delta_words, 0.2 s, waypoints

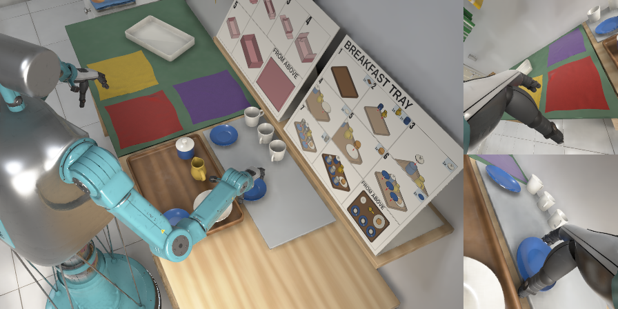R 49 1372 979, 4 100 6, 54 -8 84, 96, tips 16 -12 123, 21 107 124, 4 105 125. L -504 1191 1262, 0 100 0, -57 0 -82, 96, tips 15 12 123, 21 -106 124, 4 -106 125. Base. Camera 1392, -1 77 64, 100 1 0

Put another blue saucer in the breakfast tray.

R down 1 tipaway 0 close 7t499505501i500497501m500501500 L right 0
